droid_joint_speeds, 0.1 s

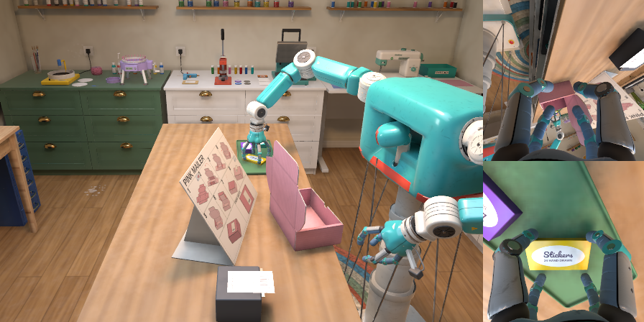R joints 80 82 -114 89 106 -51 -71, 419 -514 30, -1 1 -100, 6 100 0, 94, tips 0 -56 124, 52 0 124, 0 51 124, -52 0 124. L joints 20 97 -34 124 112 -38 -112, 385 331 148, 32 -56 -77, 73 66 -17, 44, tips 0 29 123, 29 0 123, 0 -29 123, -29 0 123. Torso joints 502. Base. Camera 907 1010 773, -24 -87 -43, -97 26 1

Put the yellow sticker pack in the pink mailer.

[-0.09, -0.06, 0.01, -0.06, 0.00, 0.07, -0.02, 0.17, 0.000, -0.010, -0.002, 0.021, 0.000, -0.007, 0.000, 0.026, -0.007, -0.026, 0.000, -0.007, 0.01, -0.01, 0.00, 0.00, -0.02, -0.01, 0.02, 0.65, 0.000, 0.000, 0.000, 0.000, 0.000, 0.000, 0.000, 0.000, 0.000, 0.000, 0.000, 0.000, 0.000, 0.000, 0.000, 0.00]
